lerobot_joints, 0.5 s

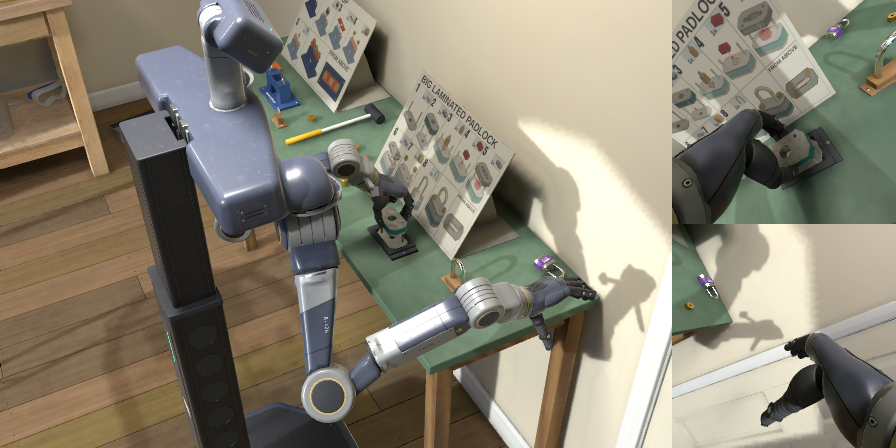R joints 101 43 -79 105 56 -45 -41, 497 -433 183, 50 -29 -82, 84 39 37, 96, tips 15 -12 123, 21 106 124, 4 106 125, -13 107 122, -28 104 102. L joints -48 0 25 116 -14 -82 22, 414 100 72, -1 1 -100, -100 -1 1, 43, tips 15 -18 124, 24 -76 125, 7 -76 125, -10 -42 56, -22 -41 51. Torso joints 660. Base. Camera -299 -1254 1346, 30 71 -64, 90 -42 -5
{"right_j1.pos": 101.4, "right_j2.pos": 43.0, "right_j3.pos": -79.1, "right_j4.pos": 105.5, "right_j5.pos": 56.5, "right_j6.pos": -44.9, "right_j7.pos": -41.0, "right_grip.pos": 100, "right_thumb_x.pos": 15.0, "right_thumb_y.pos": -12.1, "right_thumb_z.pos": 123.1, "right_index_x.pos": 21.1, "right_index_y.pos": 105.7, "right_index_z.pos": 124.2, "right_middle_x.pos": 3.9, "right_middle_y.pos": 106.3, "right_middle_z.pos": 125.3, "right_ring_x.pos": -12.5, "right_ring_y.pos": 106.7, "right_ring_z.pos": 121.6, "right_little_x.pos": -28.2, "right_little_y.pos": 104.4, "right_little_z.pos": 102.2, "left_j1.pos": -48.5, "left_j2.pos": -0.2, "left_j3.pos": 24.8, "left_j4.pos": 116.2, "left_j5.pos": -14.4, "left_j6.pos": -82.2, "left_j7.pos": 21.7, "left_grip.pos": 44, "left_thumb_x.pos": 14.8, "left_thumb_y.pos": -18.4, "left_thumb_z.pos": 124.3, "left_index_x.pos": 23.9, "left_index_y.pos": -75.9, "left_index_z.pos": 125.4, "left_middle_x.pos": 6.7, "left_middle_y.pos": -76.0, "left_middle_z.pos": 125.4, "left_ring_x.pos": -10.0, "left_ring_y.pos": -42.3, "left_ring_z.pos": 56.1, "left_little_x.pos": -21.5, "left_little_y.pos": -41.4, "left_little_z.pos": 51.1, "t1.pos": 660.5, "forward.pos": 0.0, "left.pos": 0.0, "turn_left.pos": 0.0}

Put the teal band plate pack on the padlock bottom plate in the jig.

{"right_j1.pos": 101.4, "right_j2.pos": 43.0, "right_j3.pos": -79.1, "right_j4.pos": 105.5, "right_j5.pos": 56.5, "right_j6.pos": -44.9, "right_j7.pos": -41.0, "right_grip.pos": 100, "right_thumb_x.pos": 14.9, "right_thumb_y.pos": -12.0, "right_thumb_z.pos": 123.1, "right_index_x.pos": 21.1, "right_index_y.pos": 105.6, "right_index_z.pos": 124.3, "right_middle_x.pos": 3.9, "right_middle_y.pos": 106.3, "right_middle_z.pos": 125.3, "right_ring_x.pos": -12.6, "right_ring_y.pos": 106.7, "right_ring_z.pos": 121.6, "right_little_x.pos": -28.2, "right_little_y.pos": 104.3, "right_little_z.pos": 102.2, "left_j1.pos": -48.5, "left_j2.pos": -1.7, "left_j3.pos": 24.4, "left_j4.pos": 114.9, "left_j5.pos": -14.2, "left_j6.pos": -79.8, "left_j7.pos": 23.0, "left_grip.pos": 29, "left_thumb_x.pos": 17.0, "left_thumb_y.pos": -40.4, "left_thumb_z.pos": 119.2, "left_index_x.pos": 22.7, "left_index_y.pos": -64.3, "left_index_z.pos": 123.4, "left_middle_x.pos": 6.2, "left_middle_y.pos": -64.4, "left_middle_z.pos": 122.3, "left_ring_x.pos": -10.4, "left_ring_y.pos": -41.8, "left_ring_z.pos": 56.5, "left_little_x.pos": -21.1, "left_little_y.pos": -41.4, "left_little_z.pos": 51.2, "t1.pos": 660.7, "forward.pos": -0.1, "left.pos": 0.1, "turn_left.pos": 0.0}
